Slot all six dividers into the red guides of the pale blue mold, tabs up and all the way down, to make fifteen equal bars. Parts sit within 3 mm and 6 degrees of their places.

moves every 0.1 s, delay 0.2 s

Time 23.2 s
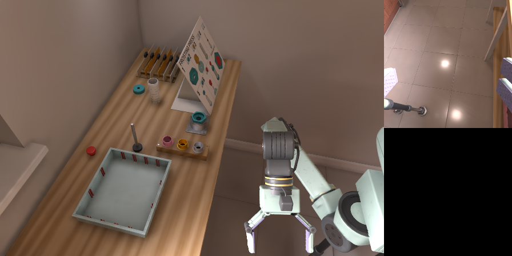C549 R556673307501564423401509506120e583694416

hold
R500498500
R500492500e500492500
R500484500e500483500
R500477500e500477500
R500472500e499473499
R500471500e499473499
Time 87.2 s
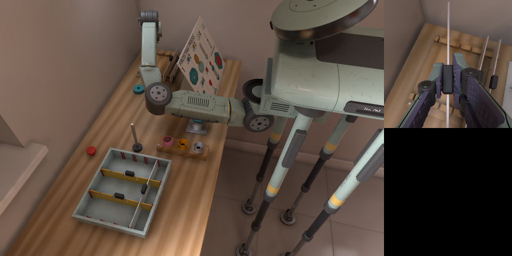C549 R456682556488573568599501516011e474670431

R497489453499480499500
R498490452499480500500
R497491452499480500500
R497493451499479500500
R497493452500480499500
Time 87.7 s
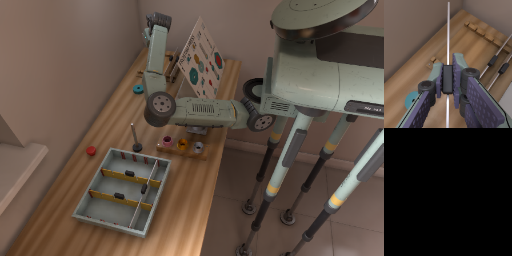C549 R455677532465573559586500550011e479661410

R498494451500480499500
R497495450499479499500
R497495450499479500500
R497496450499479500500e518490474
R498497451499480500500
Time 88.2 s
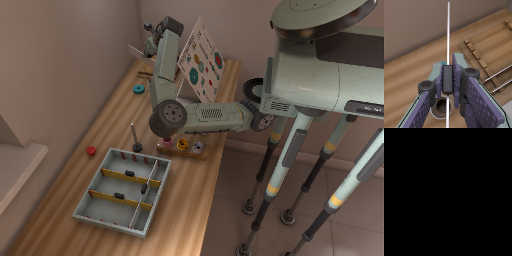C549 R454674506447573543563500578011e488654393

R498498451499480499500
R497498451500479499500
R497499450500479500500
R498499450499480500500
R498500451499480499500
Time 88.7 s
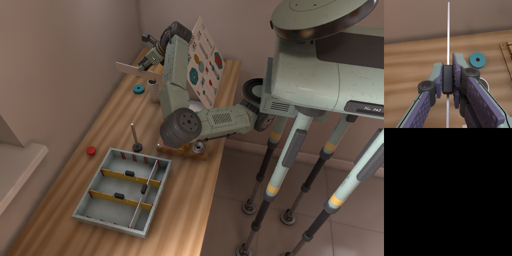C549 R453673480435573521530500595011e498650380

R498501450499479499500
R498502450500479500500
R498501451500479500500
R498502450499479499500
R499503451499479499500e517499486
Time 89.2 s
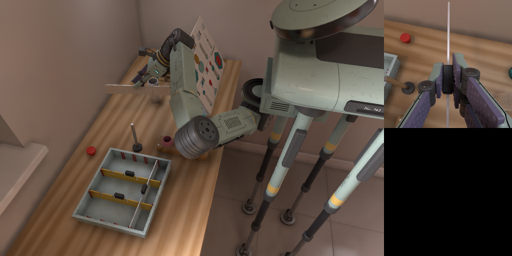C549 R452673455431573496494499600011e509648370

R499504450500479500500
R499505451500480500500
R498505451499480500500
R498506451499479500500
R499507451500479500500
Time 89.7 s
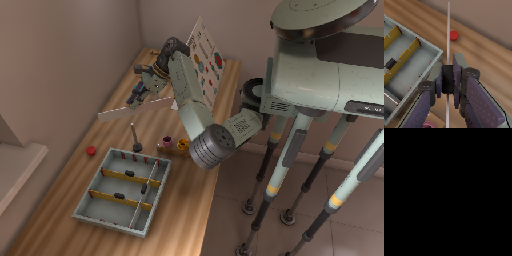C549 R451676429438573472459500591011e519648363

R500508452500480500500
R500509452500479500500
R499510451500479500500
R499512452500479500500
R500514452500479500500
